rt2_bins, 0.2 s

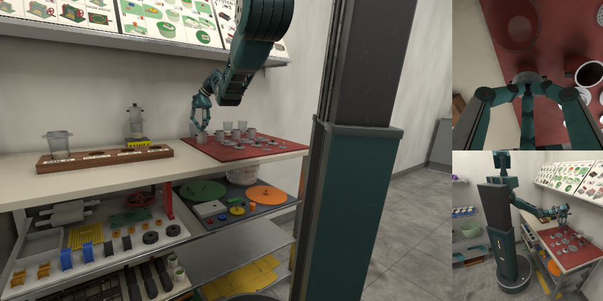R 388 -493 93, 0 0 -100, -100 -8 0, 10, tips 0 -13 152, 12 7 152, -11 7 152. Base. Camera 34 527 266, 21 -94 -26, -97 -22 3

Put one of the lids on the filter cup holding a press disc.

0 127 128 125 128 128 128 240 128 122 130 135 132 131 120 133 132 128 128 128
